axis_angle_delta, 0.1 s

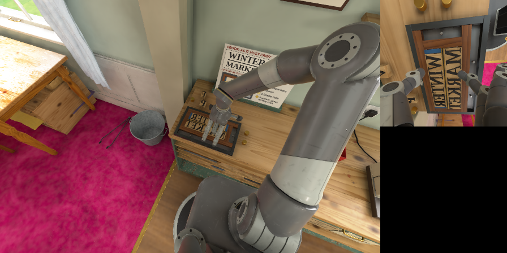R 489 191 93, 7 -3 -100, -98 16 -8, 79, tips 0 -57 176, 30 121 160, 0 45 178, -30 125 157. Base. Camera 2 180 878, 46 17 -87, 35 -94 0

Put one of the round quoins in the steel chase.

position: 0.7 -2.4 0.2; rotation: -0.14 0.37 -0.92 3.9; gripper: 6.0; thumb: 0.0 1.0 0.0; index: 0.0 0.3 -0.3; middle: 0.0 -1.2 0.0; ring: 0.0 0.0 0.0
